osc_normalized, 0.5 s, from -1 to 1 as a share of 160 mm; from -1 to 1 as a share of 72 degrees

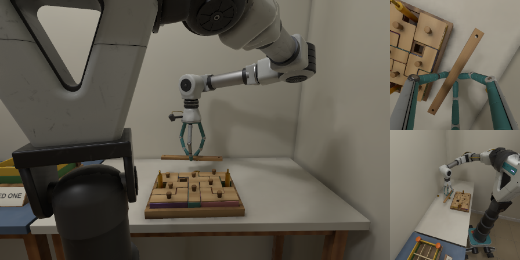R 426 -293 86, 1 0 -100, 91 -42 1, 22, tips 0 -25 199, 13 8 198, -9 7 199. Base. Camera -301 -80 382, 93 -29 -24, -30 -95 -1

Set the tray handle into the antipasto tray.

[-0.622, 0.156, 0.260, -0.002, -0.001, 0.072, 0.92, 0.000, 0.000, 0.000, 0.000, 0.000, 0.000, 0.000, 0.000, 0.000, 0.000, 0.000, 0.000]
